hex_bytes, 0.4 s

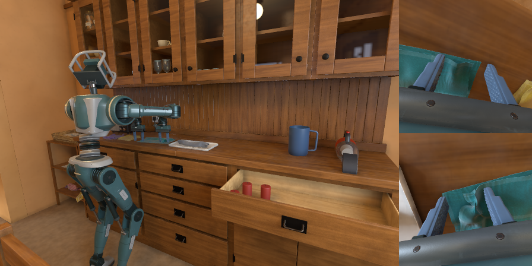R -293 391 1686, 0 100 1, -94 0 35, 56. L -512 391 1755, 0 100 0, -94 0 35, 62. Base. Camera 599, -1 20 98, 100 3 0

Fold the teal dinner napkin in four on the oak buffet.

7FF7C48008008008007E780283D7FE8008008006F0800800800
